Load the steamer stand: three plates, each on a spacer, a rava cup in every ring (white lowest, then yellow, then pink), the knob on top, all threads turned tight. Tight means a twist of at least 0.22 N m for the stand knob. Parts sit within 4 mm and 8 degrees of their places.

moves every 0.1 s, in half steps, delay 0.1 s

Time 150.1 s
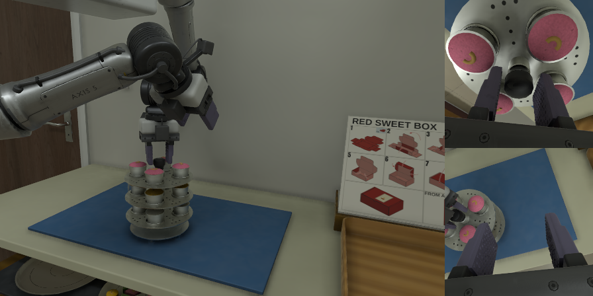C513 R489522407535566566588500453058e397517359 L461556445500600500583500555039e468503526

L500500500500396500500
L500500500500418500500
L500500500500446500500
L501500498500474500500
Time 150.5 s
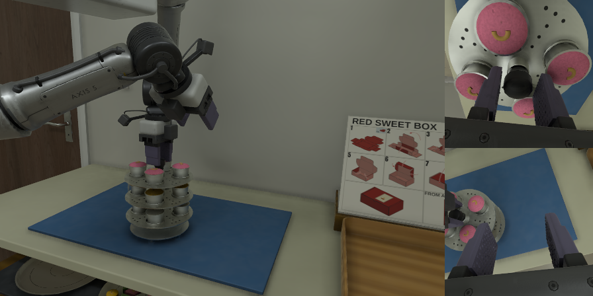C513 R489522407535566566588500453058e397517359 L460556445500600500540500592039e453502526

hold
L500500500
L500500500501502498488
hold
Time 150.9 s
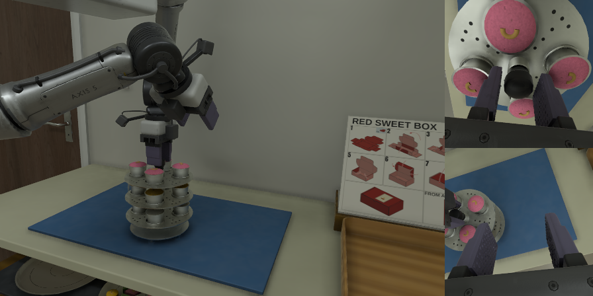C513 R489522407535566566588500453058e397517359 L461556445500600500533500594039e450502525

L500500500500500500500
hold
hold
hold
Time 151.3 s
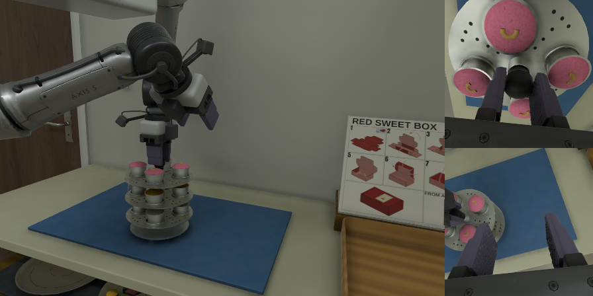C513 R489522407535566566588500453058e397517359 L461556445500600500533500594030e450502525

L500500500500502500496
L500504500500516500500
L500506500500534500500e542500505
L500508500500564500500
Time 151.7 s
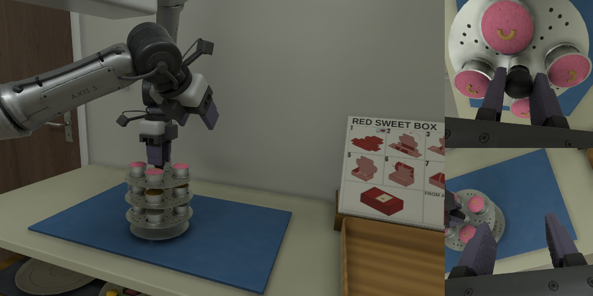C513 R489522407536566566588500453058e397517359 L461556445500600500544500590029e454502526

L500508500500590500500
L500508500500604500500
L500508500500606500500
L500508500500606500500
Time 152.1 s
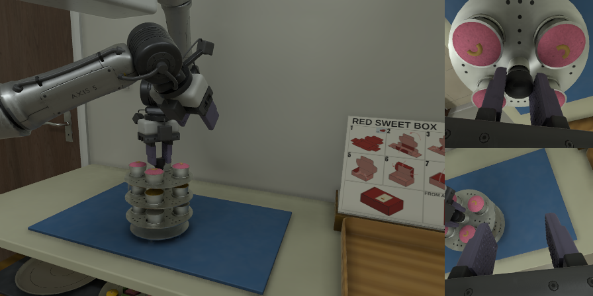C513 R489522407536566566588500453058e397517359 L461556445500600500588500547029e468502526

L500508500500606500500
L500508500500606500500
L500508500500606500500
L500508500500604500500
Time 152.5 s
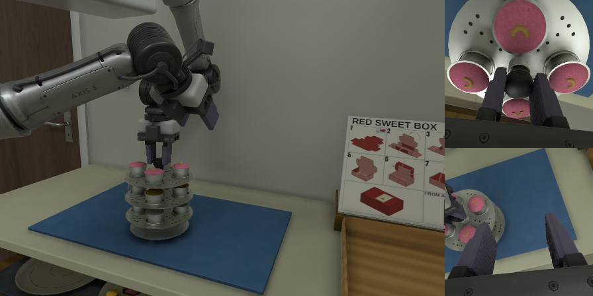C513 R489522407536566566588500453058e397517359 L461556445500600500596500472029e485502522

L500508500500606500500
L500508500500606500500
L500508500502606501500
L499508502502606501500
